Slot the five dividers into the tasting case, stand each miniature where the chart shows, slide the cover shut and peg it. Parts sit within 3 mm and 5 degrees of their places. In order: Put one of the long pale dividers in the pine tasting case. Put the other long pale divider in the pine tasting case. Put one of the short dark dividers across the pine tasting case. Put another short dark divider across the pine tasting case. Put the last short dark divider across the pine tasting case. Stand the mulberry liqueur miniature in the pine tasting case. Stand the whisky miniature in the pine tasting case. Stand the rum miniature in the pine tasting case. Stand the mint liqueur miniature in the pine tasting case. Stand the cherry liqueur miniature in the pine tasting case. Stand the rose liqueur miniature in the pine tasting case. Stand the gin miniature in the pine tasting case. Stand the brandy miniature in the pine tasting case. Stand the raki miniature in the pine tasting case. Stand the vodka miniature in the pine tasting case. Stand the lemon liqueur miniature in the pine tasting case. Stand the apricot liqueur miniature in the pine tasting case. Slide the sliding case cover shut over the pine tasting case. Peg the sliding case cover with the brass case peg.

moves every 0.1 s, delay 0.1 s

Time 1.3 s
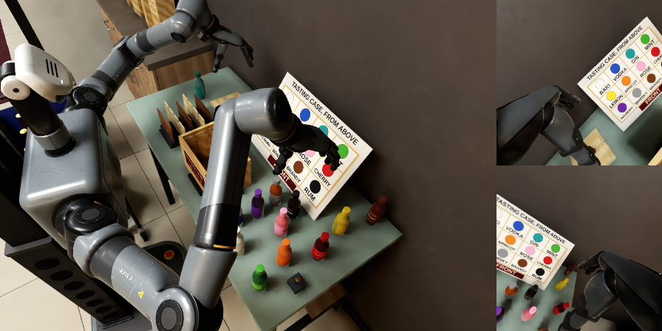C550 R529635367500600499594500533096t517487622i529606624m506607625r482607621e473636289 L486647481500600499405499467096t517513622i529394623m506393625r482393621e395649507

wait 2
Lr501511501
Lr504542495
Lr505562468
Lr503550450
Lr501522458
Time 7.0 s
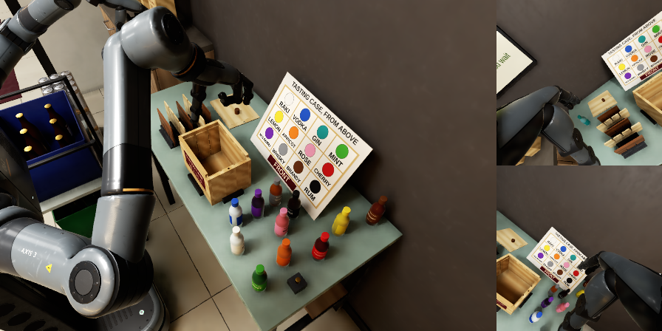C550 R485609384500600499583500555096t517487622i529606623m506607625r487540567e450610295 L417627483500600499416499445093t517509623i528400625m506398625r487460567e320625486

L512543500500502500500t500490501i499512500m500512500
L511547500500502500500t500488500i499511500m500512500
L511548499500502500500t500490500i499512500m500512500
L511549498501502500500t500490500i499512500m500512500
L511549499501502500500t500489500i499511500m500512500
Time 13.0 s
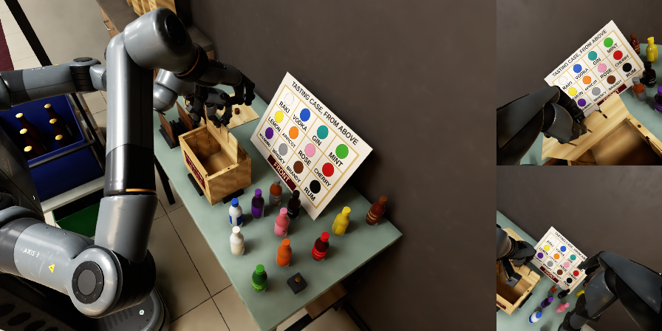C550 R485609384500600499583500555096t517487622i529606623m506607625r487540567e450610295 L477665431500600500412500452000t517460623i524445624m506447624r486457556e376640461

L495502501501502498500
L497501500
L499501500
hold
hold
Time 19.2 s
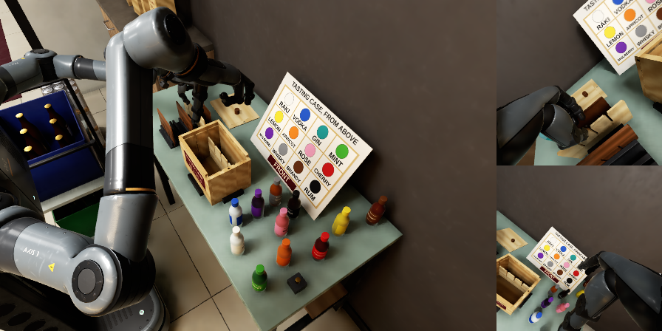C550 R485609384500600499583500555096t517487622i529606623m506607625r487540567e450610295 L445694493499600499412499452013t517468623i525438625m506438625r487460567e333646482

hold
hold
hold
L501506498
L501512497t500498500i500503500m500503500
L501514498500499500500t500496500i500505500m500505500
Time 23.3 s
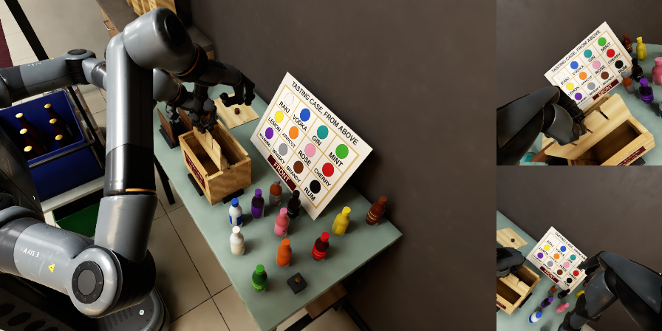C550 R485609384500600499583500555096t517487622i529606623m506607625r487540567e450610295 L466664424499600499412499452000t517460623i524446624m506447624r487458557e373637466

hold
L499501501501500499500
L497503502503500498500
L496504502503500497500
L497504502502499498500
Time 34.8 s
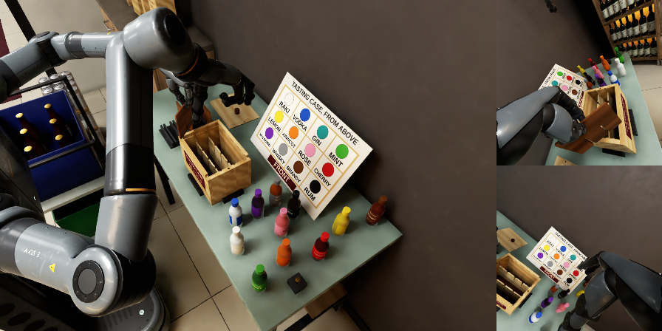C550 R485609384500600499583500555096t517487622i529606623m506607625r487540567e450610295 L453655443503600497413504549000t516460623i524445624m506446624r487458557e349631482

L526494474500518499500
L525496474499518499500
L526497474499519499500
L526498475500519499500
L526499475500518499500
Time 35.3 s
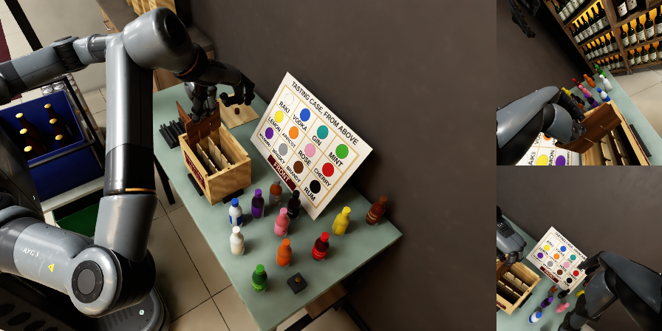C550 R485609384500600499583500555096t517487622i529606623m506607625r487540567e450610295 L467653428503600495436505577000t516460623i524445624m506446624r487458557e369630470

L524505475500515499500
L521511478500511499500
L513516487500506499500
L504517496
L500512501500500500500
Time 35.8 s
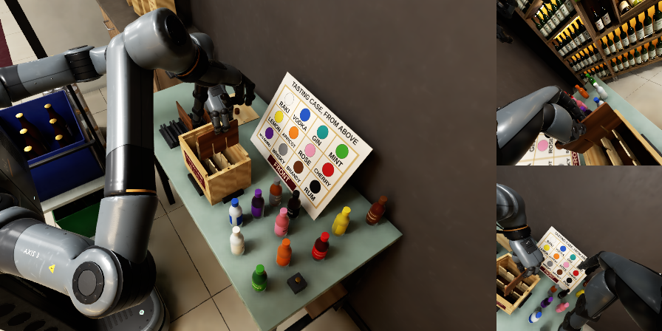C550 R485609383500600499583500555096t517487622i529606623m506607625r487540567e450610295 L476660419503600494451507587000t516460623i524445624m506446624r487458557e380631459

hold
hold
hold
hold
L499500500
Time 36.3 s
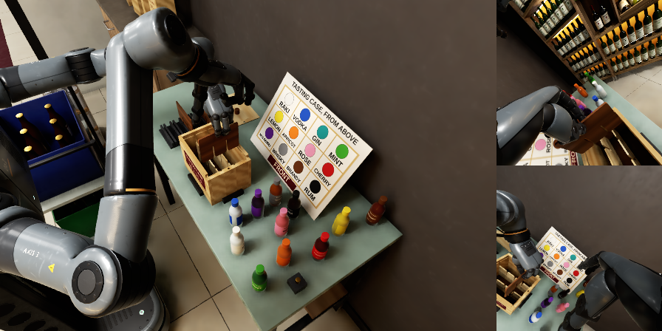C550 R485609384500600499583500555096t517487622i529606623m506607625r487540567e450610295 L476661419503600494451506587000t516460623i524445624m506446624r487458557e380631459

L499501500500501500500
L499503498501502500500
L499506497501502500500
L500510498
L500515500e499503501
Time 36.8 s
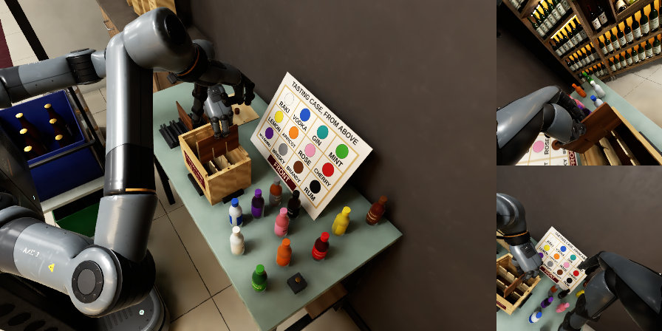C550 R485609384500600499583500555096t517487622i529606623m506607625r487540567e450610295 L476664418503600495453506588000t516460623i524445624m506446624r487458557e380632459

L500520501
L500523501501500500500
L499525500
L500526500
L500528500
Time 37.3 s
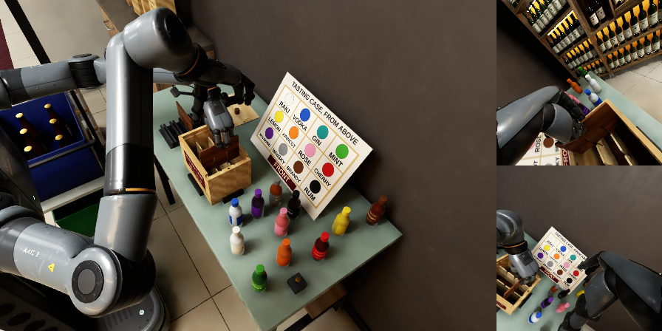C550 R485609384500600499583500555096t517487622i529606623m506607625r487540567e450610295 L476676418502600496453505588000t516460623i524445624m506446624r487458557e379637459

L500530500499500499500
L499534501497501498500
L499533502495500497500
L499528502492500495500
L499521501491500494500
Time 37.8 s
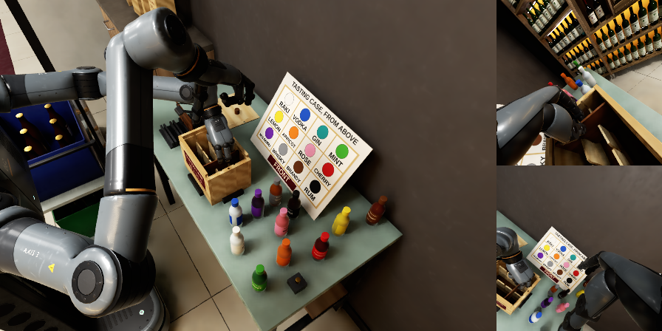C550 R485609384500600499583500555096t517487622i529606623m506607625r487540567e450610295 L476693419507599488454514587000t516460623i524445624m506446624r487458557e376648458

L499515500493500495500
L499512500
L500511499499500499500
L500509499
hold
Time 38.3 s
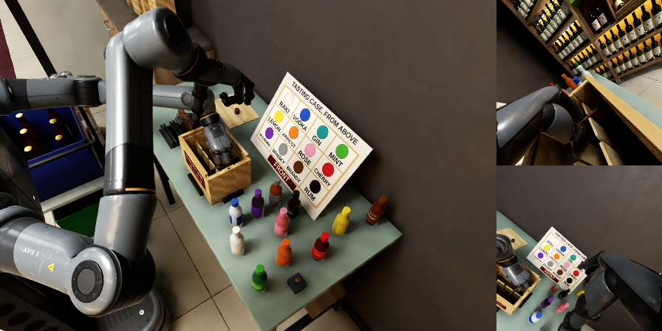C550 R485609384500600499583500555096t517487622i529606623m506607625r487540567e450610295 L476699419512598481454522586000t516460623i524445624m506446624r487458557e374653457

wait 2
Lt503481492i499512495m500510495r500499500
L500503500t501493498i500504499m500504499r500499500
Lt500501500i500499500m500499500r500501500e501497501
Lt500501500i500499500r500501500
Lt500501500i500498500m500498500
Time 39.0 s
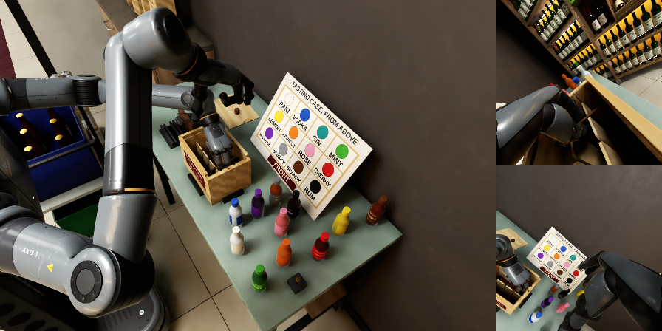C550 R485609384500600499583500555096t517487622i529606623m506607625r487540567e450610295 L476700419512598481454522586002t516462623i524443625m506444625r487458557e374652457

L500499499t500501500i500498500m500498500
L500489499t500504500i500496500m500495500r500500502
L500477500t501505500r500501505
L500466500t501505500i500497500r500501505
L499462502t501502500r500501506
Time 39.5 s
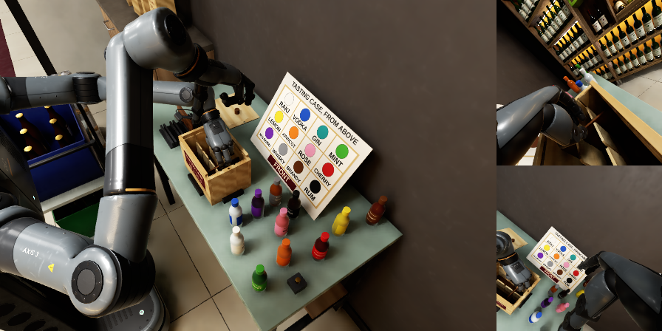C550 R485609384500600499583500555096t517487622i529606623m506607625r487540567e450610295 L476691418512598481454522586011t517467623i525439625m506439625r487459561e374649459

L494467510500496501500m500499500r500501505
L488477519500492501500
L485485525501487501500r500500502e475495524
L484491526501484501500e470495525
L483495526501483502500
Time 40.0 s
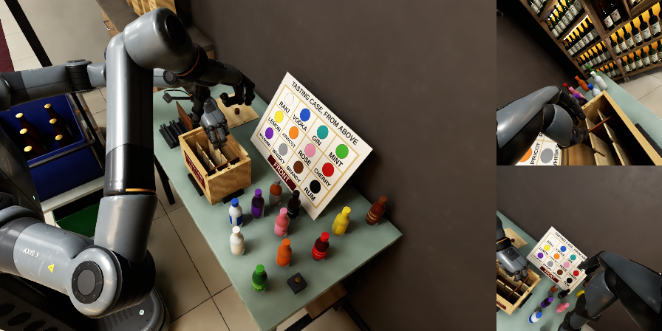C550 R485609384500600499583500555096t517487622i529606623m506607625r487540567e450610295 L470679429513598486439520577013t517468623i525438625m506438625r487460566e364645470

L483497526501482502500
L484497526502482502500
L484498526501483502500
L485498526501483502500
L484499527501482502500
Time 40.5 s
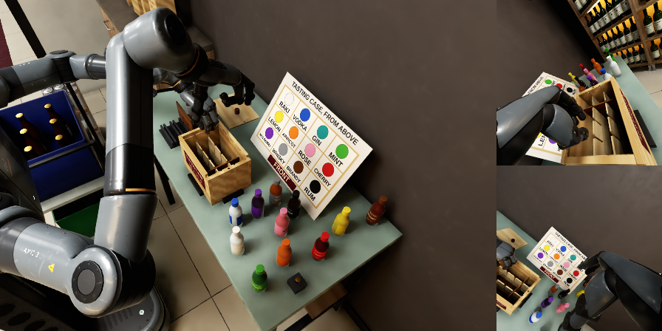C550 R485609384500600499583500555096t517487622i529606623m506607625r487540567e450610295 L462678444513599493416515552013t517468623i525438625m506438625r487460566e349643479

L484499527501482502500
L484500526501483503500
L484500526501483503500
L484501527501482502500
L485501527500482502500
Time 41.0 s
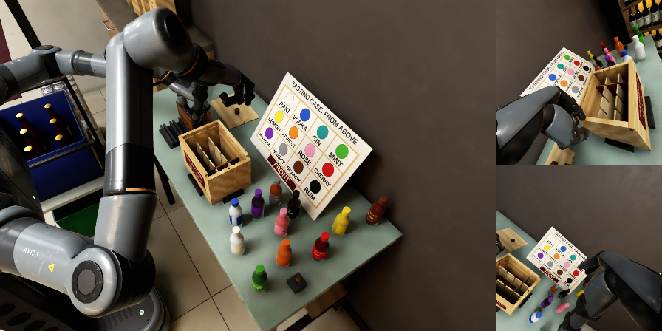C550 R485609384500600499583500555096t517487622i529606623m506607625r487540567e450610295 L453678459510599498403510521013t517468623i525438625m506438625r487460566e337642483

L484502527500483503500
L484503526500483503500
L485504526500482503500
L485505527500482503500e487496502
L485506526500482502500
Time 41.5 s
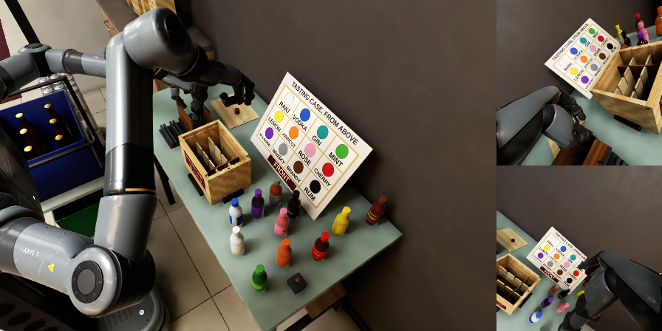C550 R485609384500600499583500555096t517487622i529606623m506607625r487540567e450610295 L445680474505600500401505487013t517468623i525438625m506438625r487460566e329641484

L485509525500482502500
L486513524500483502500
L488518522499484502500
L490522517499486502500
L494522509500491502500
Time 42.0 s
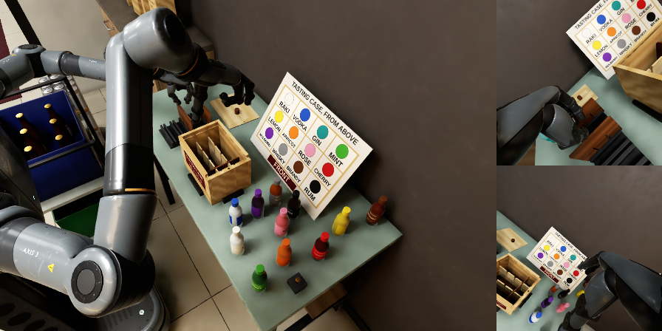C550 R485609384500600499583500555096t517487622i529606623m506607625r487540567e450610295 L438688487501600500410501457013t517468623i525438625m506438625r487460566e324643484

L497520503500495501500
L499512501
hold
hold
hold
hold
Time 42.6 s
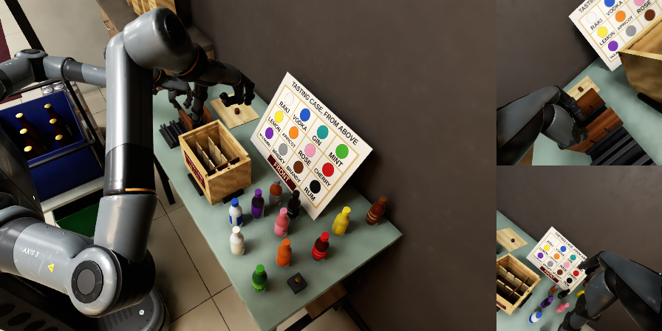C550 R485609384500600499583500555096t517487622i529606623m506607625r487540567e450610295 L437694488500600500412500453013t517468623i525438625m506438625r487460566e324646483

L500506500
L500512500500499500500t500498500i500503500m500503500
L500514500t500496500i499505500m500505500
L500512500i499506500m500505500
Lt500496500i499506500m500505500
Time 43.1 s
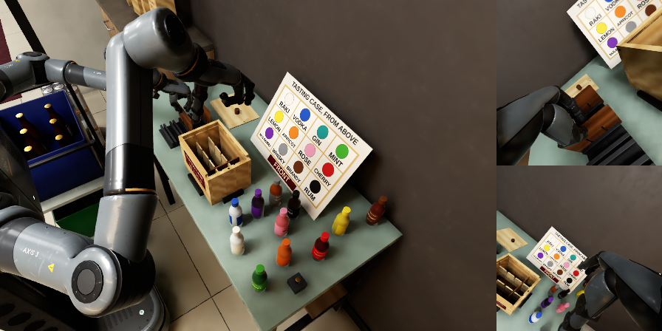C550 R485609384500600499583500555096t517487622i529606623m506607625r487540567e450610295 L437699488500600500412500452005t517465623i524443625m506443625r487460566e325648482

L500502500t500497501i499506500m500505500
L500500500t500496501i500503500m500505500
Lt501491496i500506497m500504497r500500499
Lt502479491i499511495m500507495r500500497
Lt504471486i499515493m500511493
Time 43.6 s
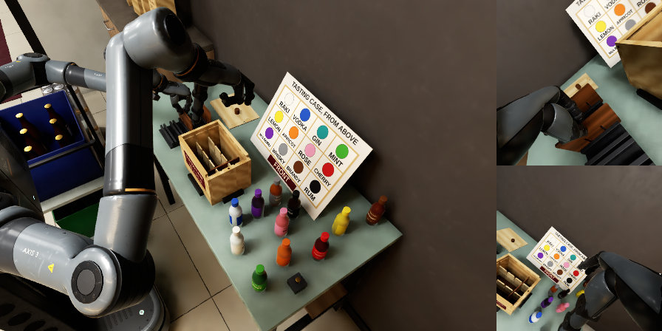C550 R485609384500600499583500555096t517487622i529606623m506607625r487540567e450610295 L437699488500600500412500452000t517462623i524447625m506447624r487460565e325649482

Lt504473487r500500497
Lt504473487i499516493m500512494r500500497
L500498499r500500497
L500487500r500500497
L500474500e500485505
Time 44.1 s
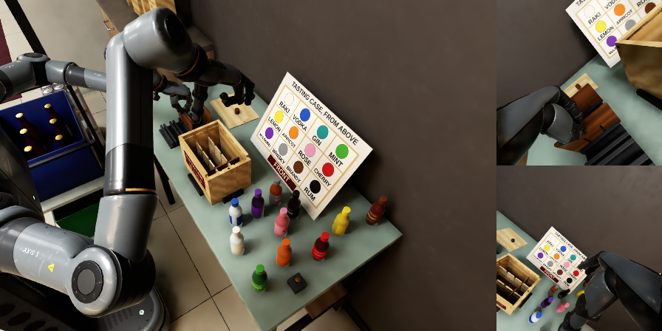C550 R485609384500600499583500555096t517487622i529606623m506607625r487540567e450610295 L437697488500600500412500452000t517461623i524447625m506447624r487460560e325648483

L500461499500501500500r500499497
L501452498500503500500
L503453495500508500500
L506461491500515500500r500499499
L508468487500518500500
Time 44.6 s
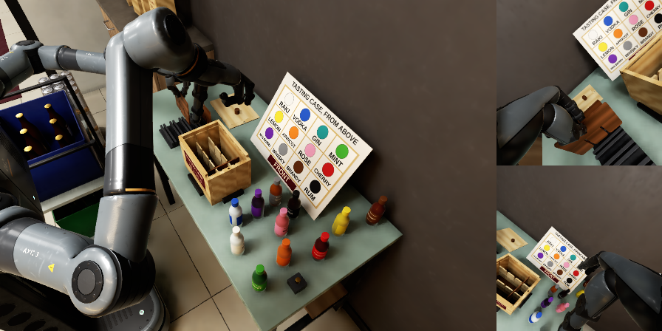C550 R485609384500600499583500555096t517487622i529606623m506607625r487540567e450610295 L439675485500600500407500464000t517461623i524446625m506447624r487458557e325638485

L510473483500518500500
L512477480500518500500
L514480478499519499500
L514483476499519499500
L514486475500519499500
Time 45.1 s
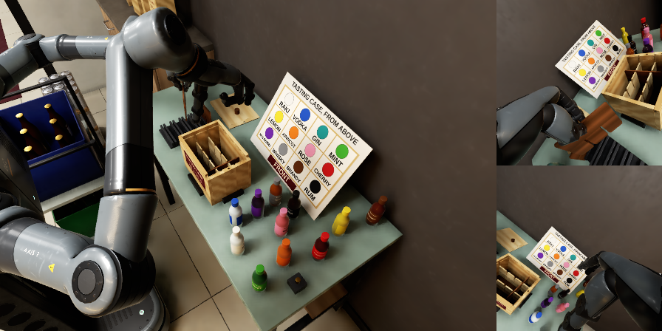C550 R485609384500600499583500555096t517487622i529606623m506607625r487540567e450610295 L445663474501600500400501499000t517461623i524446625m506447624r487458557e332634485

L515487475500518499500
L516489473500518499500
L516491473500519499500
L516492473499519499500
L516492473499518499500
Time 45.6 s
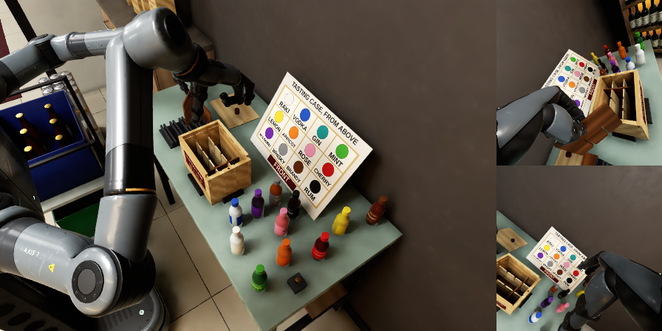C550 R485609384500600499583500555096t517487622i529606623m506607625r487540567e450610295 L453657459503600498406503534000t517461623i524446625m506447624r487458557e345634483

L516493472500518500500
L516494472500518500500e526496490
L516495472499519499500e526496489
L516496472499519499500e527497487
L516497473500518499500e528497485
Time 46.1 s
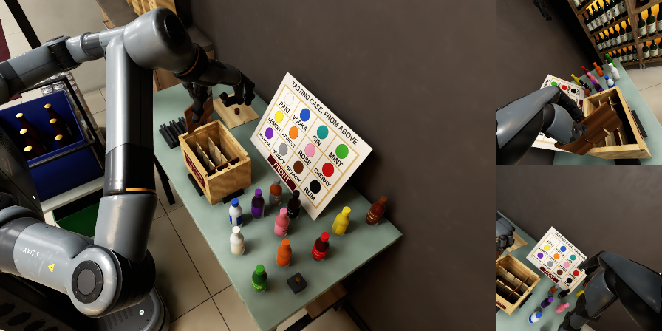C550 R485609384500600499583500555096t517487622i529606623m506607625r487540567e450610295 L462654443503600496424505565000t517461623i524446625m506447624r487458557e360632476

L516497473500518499500
L515500472499518500500
L515505473499515500500
L514511477500512499500
L508516486500507499500
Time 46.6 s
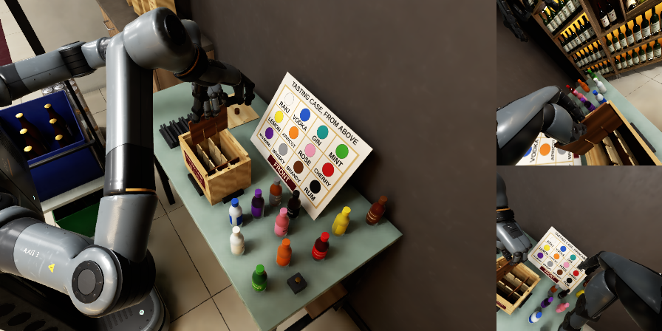C550 R485609384500600499583500555096t517487622i529606623m506607625r487540567e450610295 L470656429503600494448506585000t517461623i524446625m506447624r487458557e374632466

L502517496
L499511501
L499504501
hold
L500500499
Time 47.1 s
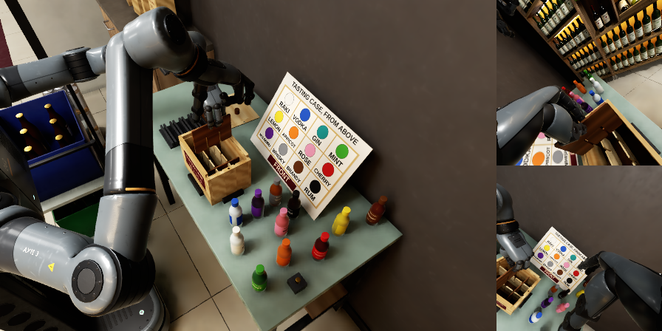C550 R485609384500600499583500555096t517487622i529606623m506607625r487540567e450610295 L471661428503600494449507586000t517461623i524446625m506447624r487458557e374634465

hold
hold
L498501502500503500500
L497504503499505500500
L498507502
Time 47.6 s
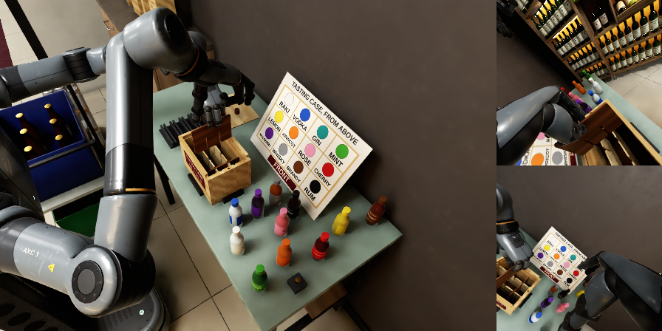C550 R485609384500600499583500555096t517487622i529606623m506607625r487540567e450610295 L470662428503600493453507588000t517461623i524446625m506447624r487458557e374634465

L499510501500502500500
L499513500500501500500
L500517500
L500523501
L500527501e498508500
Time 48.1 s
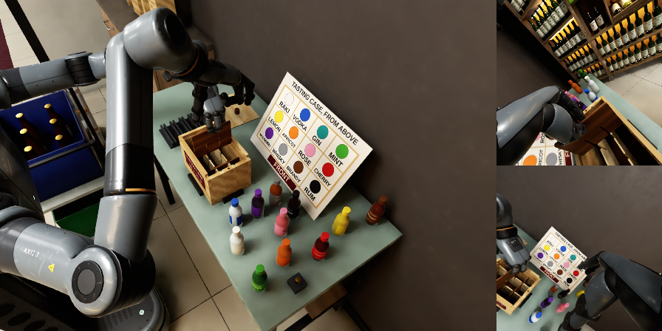C550 R485609384500600499583500555096t517487622i529606623m506607625r487540567e450610295 L470671429503600493454508588000t517461623i524446625m506447624r487458557e374639464

L500526500
L499525500i499517492m500511494r500499499
L499530500
L500534500
L500534500
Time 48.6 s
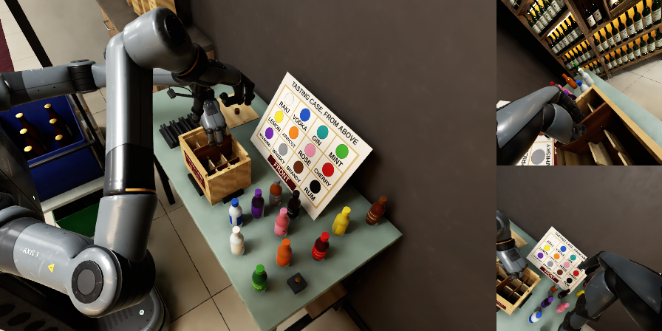C550 R485609384500600499583500555096t517487622i529606623m506607625r487540567e450610295 L470687428503600493454508588000t517461623i524447625m506447624r486457556e372645463

L500531501
L500523500
L499515500
L500511500
L500510500
